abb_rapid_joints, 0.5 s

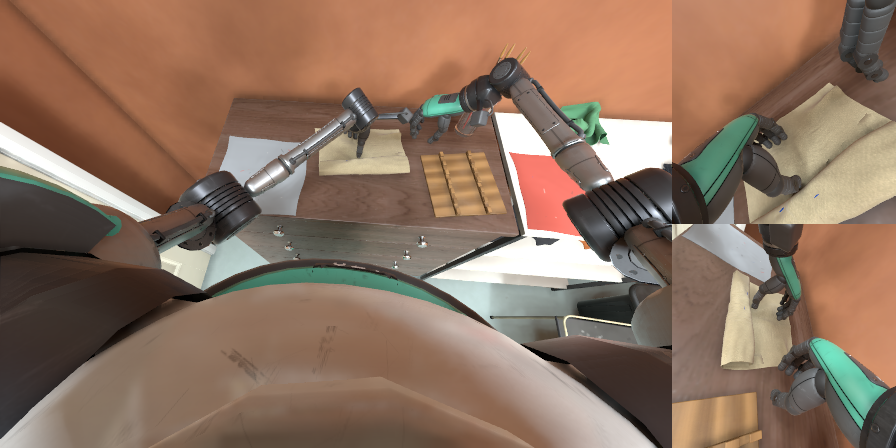R joints 54 28 -50 54 85 -65 -63, 584 -166 217, 0 0 -100, 35 94 0, 30, tips 15 24 124, 21 70 125, 4 70 125, -12 69 121, -28 70 109. L joints 38 4 -46 70 3 -71 50, 562 15 181, -6 -1 -100, -99 -11 6, 59, tips 15 -10 125, 21 -84 125, 4 -83 126, -13 -84 121, -28 -86 109. Torso joints 355. Base. Head 9 66. Camera 72 9 720, 38 6 -92, 15 -99 0
T_ROB_R: MoveAbsJ [53.6,27.8,-49.9,54.3,84.7,-64.6,-62.6], vmax, fine, tool0;
T_ROB_R: g_MoveTo 30.3;
T_ROB_R: Set_thumb [15.1,24.3,124.4];
T_ROB_R: Set_index [21.1,69.6,125.3];
T_ROB_R: Set_middle [4.2,69.6,125.3];
T_ROB_R: Set_ring [-12.4,69.1,121.3];
T_ROB_R: Set_little [-28.0,70.5,109.2];
T_ROB_L: MoveAbsJ [37.9,4.3,-45.7,69.7,2.7,-71.2,50.0], vmax, fine, tool0;
T_ROB_L: g_MoveTo 58.7;
T_ROB_L: Set_thumb [15.1,-9.8,124.5];
T_ROB_L: Set_index [20.8,-83.8,125.3];
T_ROB_L: Set_middle [4.3,-83.4,125.8];
T_ROB_L: Set_ring [-12.6,-84.2,121.4];
T_ROB_L: Set_little [-27.7,-85.9,109.3];
Set_torso [355.1];
Set_base [0.0,0.0,0.0];
Set_head [8.6,65.8];

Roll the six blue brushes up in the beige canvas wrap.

T_ROB_R: MoveAbsJ [50.0,34.2,-52.3,66.9,80.5,-57.4,-46.0], vmax, fine, tool0;
T_ROB_R: g_MoveTo 22.3;
T_ROB_R: Set_thumb [15.3,30.8,123.2];
T_ROB_R: Set_index [21.1,64.7,124.3];
T_ROB_R: Set_middle [4.2,67.2,124.3];
T_ROB_R: Set_ring [-12.4,66.7,121.3];
T_ROB_R: Set_little [-28.0,68.2,109.2];
T_ROB_L: MoveAbsJ [38.6,4.9,-45.1,73.9,2.7,-74.6,49.5], vmax, fine, tool0;
T_ROB_L: g_MoveTo 58.9;
T_ROB_L: Set_thumb [14.9,-9.4,124.0];
T_ROB_L: Set_index [20.8,-83.1,125.6];
T_ROB_L: Set_middle [3.6,-83.8,125.4];
T_ROB_L: Set_ring [-12.6,-84.4,121.4];
T_ROB_L: Set_little [-27.6,-85.9,109.4];
Set_base [0.0,0.2,0.0];
Set_head [8.5,65.7];
